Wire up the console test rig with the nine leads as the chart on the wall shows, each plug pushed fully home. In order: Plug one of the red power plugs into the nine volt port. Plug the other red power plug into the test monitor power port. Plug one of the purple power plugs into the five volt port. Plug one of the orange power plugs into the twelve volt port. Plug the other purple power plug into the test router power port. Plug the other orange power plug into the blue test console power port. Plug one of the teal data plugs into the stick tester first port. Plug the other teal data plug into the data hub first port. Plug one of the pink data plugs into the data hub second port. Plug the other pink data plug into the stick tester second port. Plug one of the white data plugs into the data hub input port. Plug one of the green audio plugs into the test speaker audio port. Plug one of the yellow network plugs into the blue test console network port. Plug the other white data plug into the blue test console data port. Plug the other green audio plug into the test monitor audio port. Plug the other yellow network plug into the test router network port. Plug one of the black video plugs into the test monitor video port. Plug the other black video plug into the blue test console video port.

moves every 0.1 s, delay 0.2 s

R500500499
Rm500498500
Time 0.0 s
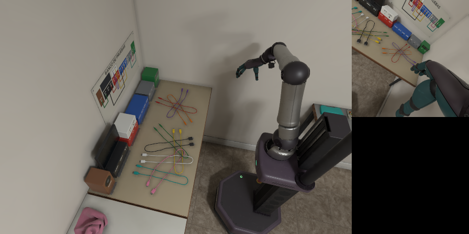C551 R616715507500600500403500525096t515488623i521606624m504606625r487607622l472604602e626637421

Ri498500500m500481499r500489501l500498501
Ri496500500m500456485r500458494l502476507
Ri495500500m502445462r502437467l506446496
Rm502460457r503451448l507440468
Ri498500500m502484470l505463455
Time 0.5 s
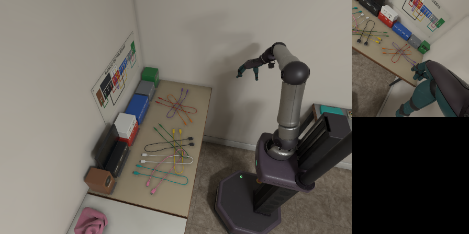C551 R616715507500600500403500525085t515488623i518605624m504571617r487575620l473588608e626637421

R501499500l501490466
Rm500499494l500500486
Rm500500496r500500495l500501494
Rm500500497 B503498500
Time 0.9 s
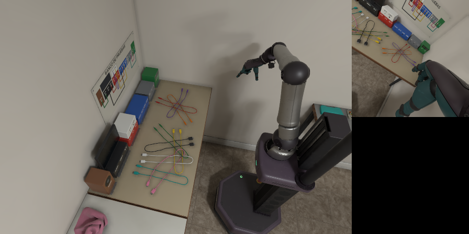C551 R616715507500600500403500525072t515488623i515605624m506544578r490540571l478538564e626637421

B512492501
B524483502
B536475503
B545469504
